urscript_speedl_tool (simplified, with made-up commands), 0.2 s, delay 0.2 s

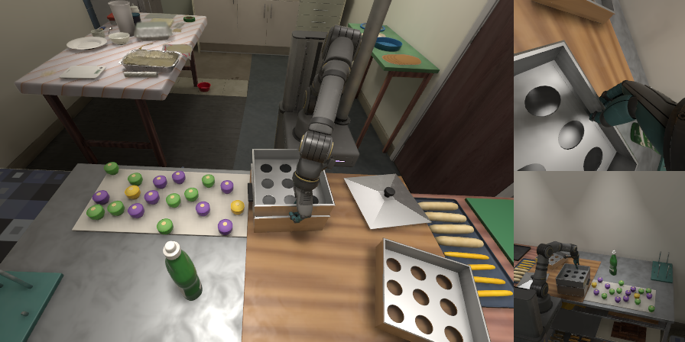R 129 556 370, -23 91 33, 11 36 -93, 0, tips 12 34 104, 20 45 105, 5 44 105. Base. Camera 1554, 3 73 68, 100 -4 0

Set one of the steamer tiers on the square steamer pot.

speedl(in_tool([0.005, 0.004, -0.003, -0.04, -0.03, -0.03]), a=5)
rq_move(255)
set_thumb([0.000, 0.000, 0.000])
set_index([0.002, -0.001, -0.007])
set_middle([0.000, 0.000, 0.000])
set_base([0.000, 0.000, 0.00])
